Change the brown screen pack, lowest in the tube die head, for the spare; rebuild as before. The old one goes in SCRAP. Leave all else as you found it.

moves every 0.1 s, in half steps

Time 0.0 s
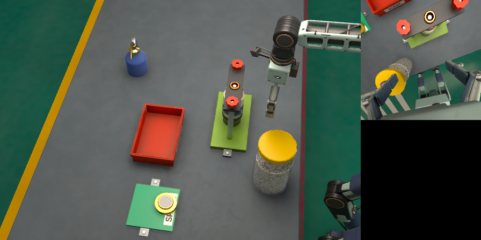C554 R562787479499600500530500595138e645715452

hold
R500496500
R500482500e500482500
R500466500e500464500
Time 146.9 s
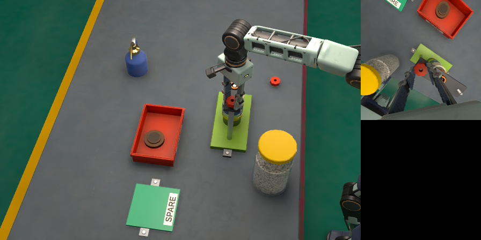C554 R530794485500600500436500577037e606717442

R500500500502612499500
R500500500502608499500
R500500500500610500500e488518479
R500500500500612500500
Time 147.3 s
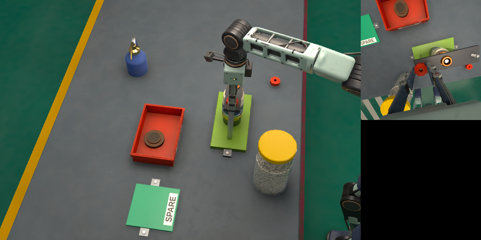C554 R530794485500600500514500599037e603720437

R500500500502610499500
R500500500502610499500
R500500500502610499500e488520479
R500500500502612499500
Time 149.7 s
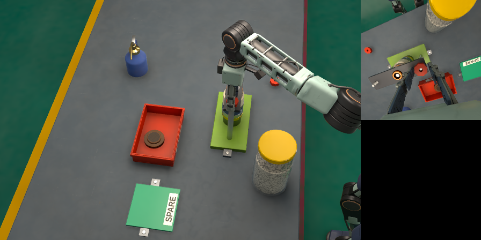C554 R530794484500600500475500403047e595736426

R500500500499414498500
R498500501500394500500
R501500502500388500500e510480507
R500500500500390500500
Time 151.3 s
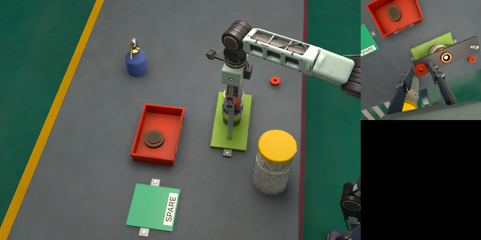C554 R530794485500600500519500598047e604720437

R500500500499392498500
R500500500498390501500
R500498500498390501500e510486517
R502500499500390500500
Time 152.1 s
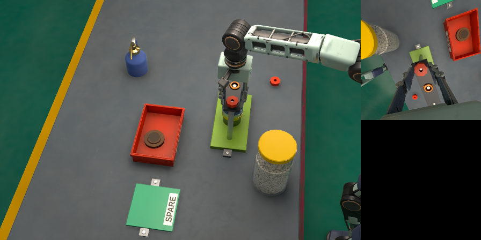C554 R530794485500600500402500522047e608715446

R500500500498390501500
R500500500498390501500e507492520
R501500502500400500500
R499500498500436500500
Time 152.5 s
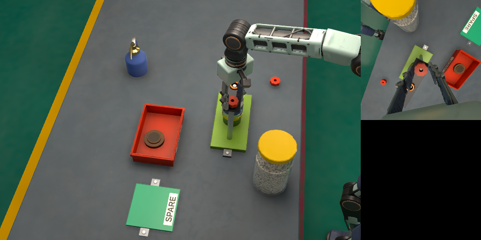C554 R530794485500600500422500438047e609713450

hold
hold
R500500500500500500460
R500500500500500500460
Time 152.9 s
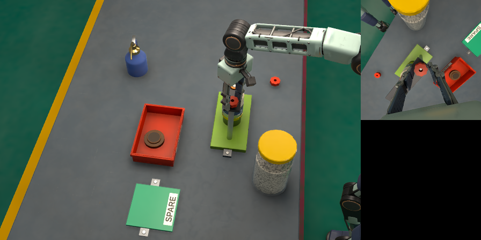C554 R530794485500600500429500429047e610713451

R500500500500500500460
R500500500500500500461
hold
hold
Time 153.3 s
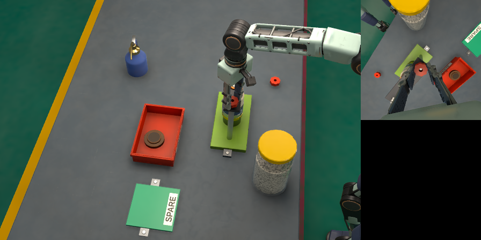C554 R530794485500600500429500429037e610713451

R500500500500508500500
R500500500500546500500
R500500500500588500500
R500500500500608500500e490510475
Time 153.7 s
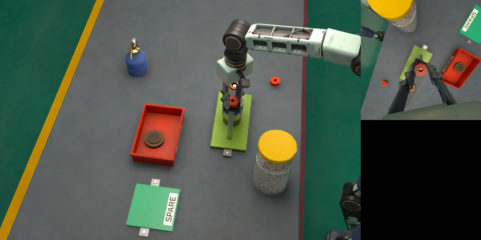C554 R530794485500600500410500456037e609714449

R500500500502610499500
R500500500502610499500
R500500500500610500500
R500500500502612499500e488512477
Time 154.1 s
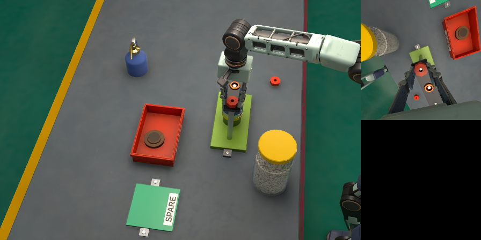C554 R530794485499600500407499536037e607715445

R500500500502612499500
R500500500500612500500
R500500500500612500500e488514479
R500500500500610500500
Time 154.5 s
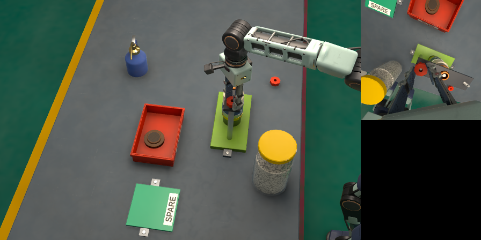C554 R530794485500600500464500593037e605718440

R500500500500608500500
R500500500502610499500e486518481
R500500500500610500500
R500500500500612500500
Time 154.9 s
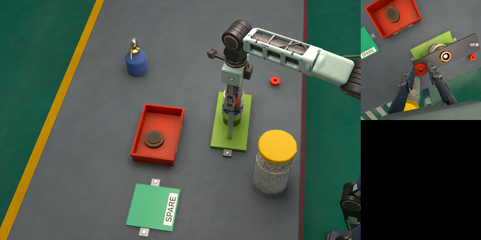C554 R530794485500600500543500590037e603721436

R500500500502610499500e486522481
R500500500502608499500
R500500500502610499500
R500500500502610499500e486524483
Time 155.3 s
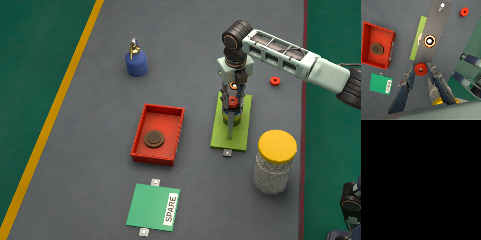C554 R530794484499600500595501530037e601725432

R500500500502610499500
R500500500502608499500
R500500500502610499500e485524486
R500500500502612499500
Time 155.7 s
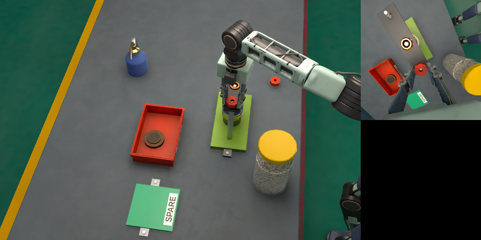C554 R530795484499600500587500450037e598730429

R500500500500610500500
R501500502500612500500e487524489
R501500502500610500500
R500500500500608500500
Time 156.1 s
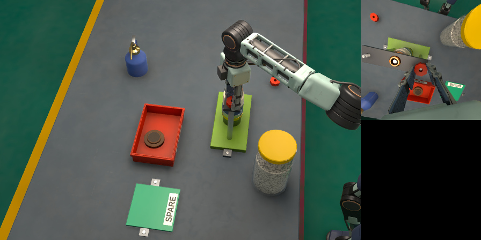C554 R530795484500600500523500403037e596734427

R500500500500604500500e488522494
R500500500500566500500
hold
R500500500500504500500
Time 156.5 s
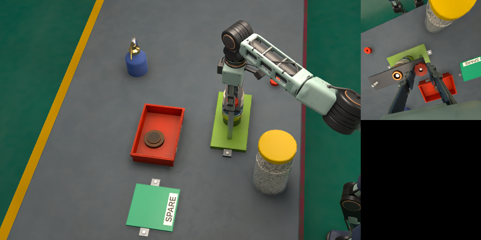C554 R530795484500600500474500403037e594737426

hold
hold
R500500500500500500510
hold
hold
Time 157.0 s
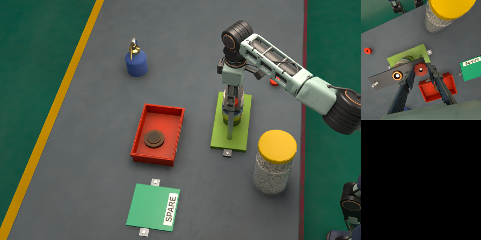C554 R530795484500600500473500404043e594737426

hold
R500500500500492500500
R500500500500454500500
R500500500500414500500
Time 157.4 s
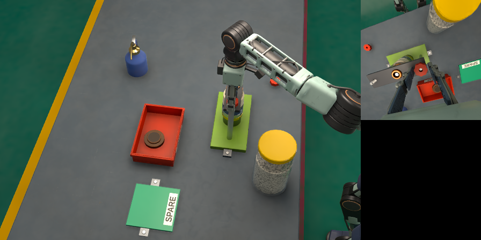C554 R529795484500600500487500401047e595736426

R501500502500392500500e509482509
R501500502500390500500
R500500500500392500500
R500498500500392500500e510480510
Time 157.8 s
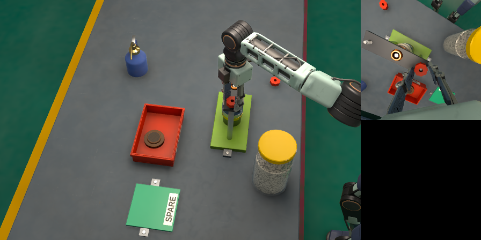C554 R530795485500600500555500416047e597732428

R500500500500390500500
R500500500500390500500
R500500500500392500500e508482511
R500500500500390500500
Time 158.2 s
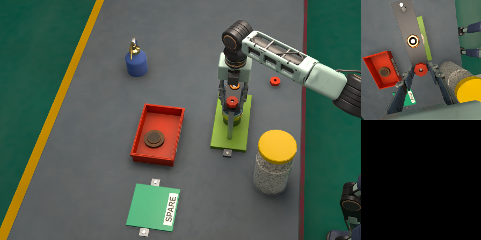C554 R530795485500600500600500493047e599727430

R500500500499390498500
R500498500499390498500e510482517
R500500500500390500500
R500500500500388500500
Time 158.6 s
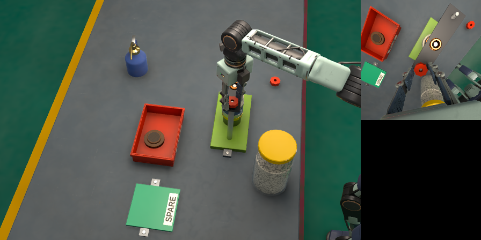C554 R530795485500600500573500568047e601723434

R500500500500390500500e510486517
R500500500498390501500
R499500498497388500500
R500498500500390500500e508486519
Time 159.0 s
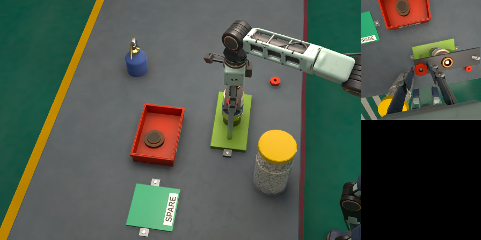C554 R530795484500600500499500600047e604720439

R500500500500390500500
R500502497500388500500
R501500502500392500500e508488519
R501500502498390501500
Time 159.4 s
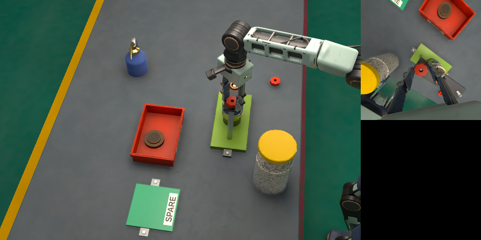C554 R530795485500600500426500568047e606717442

R500500500498390501500
R500500500500388500500e507492517
R500500500500392500500
R499500498500390500500
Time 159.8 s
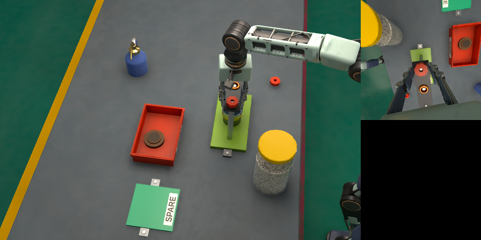C554 R530795484500600500400500492047e608715447

R500498500500390500500
R500498500500396500500e506494515
R500500500498436501500
R500502500498478501500
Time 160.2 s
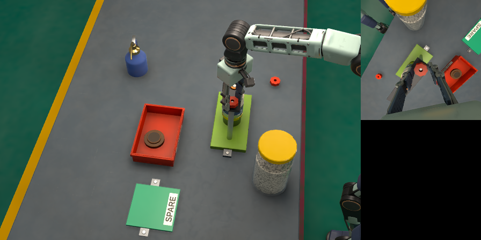C554 R530795485500600500428500431047e609713450

hold
R500500500500500500460
R499498498500500500460
R500500500500502500460
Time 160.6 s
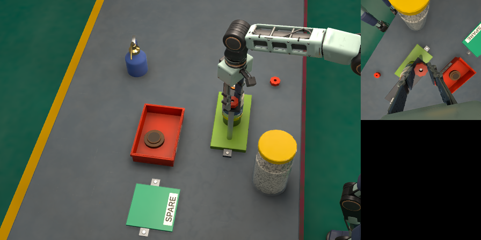C554 R530795485500600500429500429036e610713450

R500500500500502500464
hold
hold
R500500500500506500500
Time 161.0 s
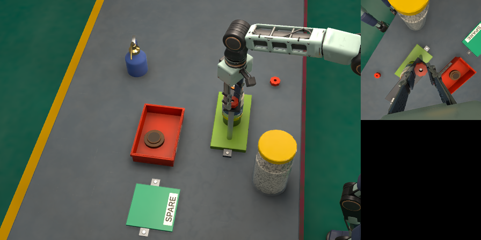C554 R530795485500600500429500430035e610713450

R500500500500544500500
R500500500502584499500
R500500500502604499500
R500500500502608499500e490510475
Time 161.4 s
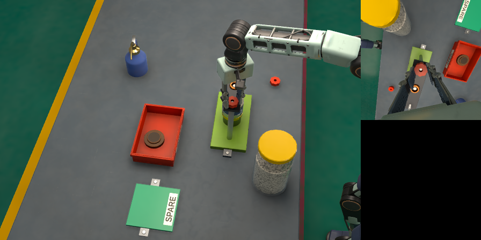C554 R530795485499600500406499465034e609714448

R500500500502606499500
R500500500502608499500
R500500500502608499500e486514478
R500500500500606497500
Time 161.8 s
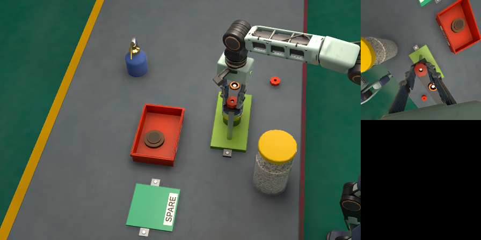C554 R530795485499600500410499543034e607716443

R500500500500608497500
R500500500500610497500e486516478
R500500500500608497500
R500500500500608497500
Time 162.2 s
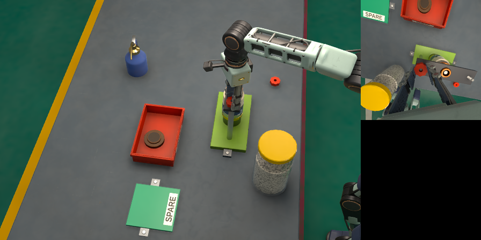C554 R530795485499600500478500598034e605719439

R500500500499608498500e486520481
R500500500499606498500
R500500500499606498500
R500500500499606498500
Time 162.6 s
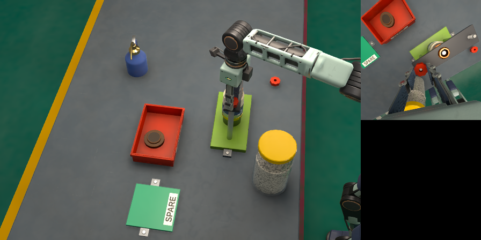C554 R530795485499600500555500583034e602722435

R500500500499606498500e487522485
R500500500500606500500
R500500500500606500500
R500500500500608500500e486522488
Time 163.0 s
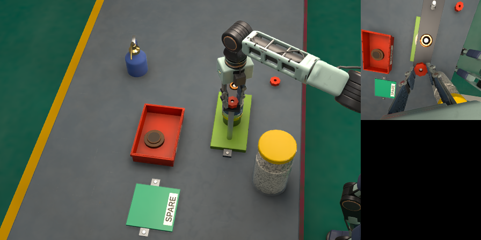C554 R530795485500600501598500518034e600726431

R500500500500608500500
R500500500500612500500
R500500500500612500500e486522488
R500500500500616500500
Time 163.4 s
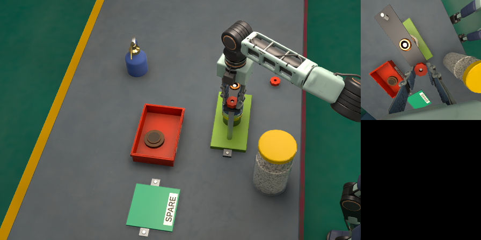C554 R530795484500600500584500446035e597730429

R500500500500618500500
R501500502500614500500e489524491
R501500502500576500500
R505498504500536500500
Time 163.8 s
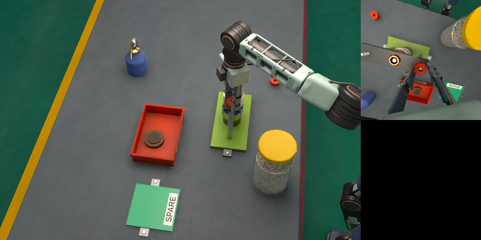C554 R529795484500600500533500406037e595734427

R504498502
hold
R504498502502506499516
hold
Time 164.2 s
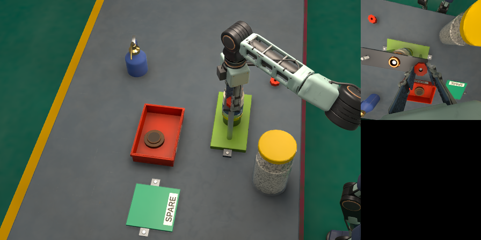C554 R529795484500600500528500404037e595735427

hold
hold
R499498498
R499486498
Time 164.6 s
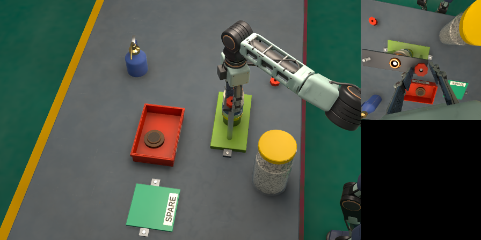C554 R530795485500600500527500404053e595735427

R501468502
R509448513
R519438526500498500500
R534450540498486501500
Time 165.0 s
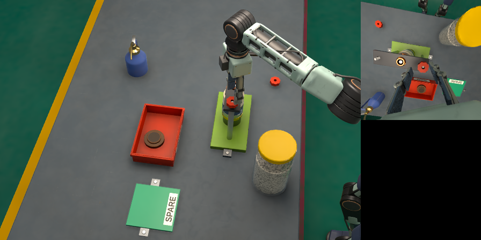C554 R532785487500600501527501404053e597730430

R546476553498470501500e513476518
R558504564500452500500
R564526568502438499500
R569536571499428498500
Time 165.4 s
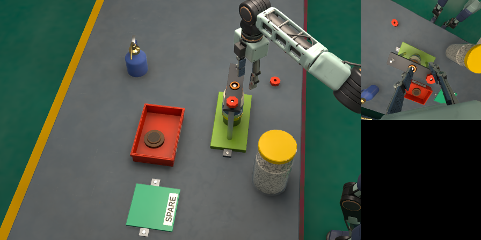C554 R542783498499600500552500414053e601725433

R567540572499426498500
R563544573502424499500e509482530
R560552573502420499500e506488535
R553558570500418500500e504490544
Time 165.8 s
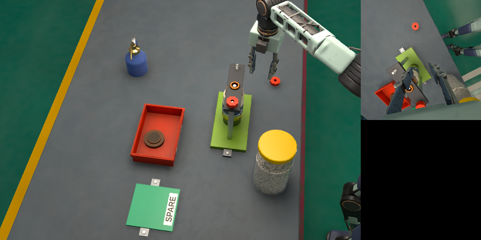C554 R556793514500600500590500456053e603720441

R548564569500418500500e503494549
R545570569500414500500e501500553
R540574565500414500500
R536576563501416502500
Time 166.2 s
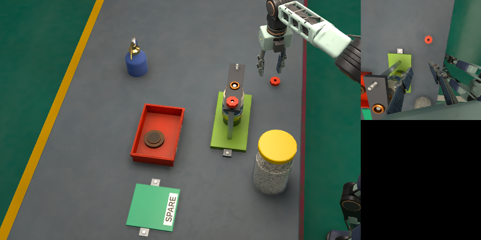C554 R567810531500600499597500524053e603720454

R536578563501416502500
R537578565502414499500
R534580564502414499500e496526567
R530576555501426502500e496528560
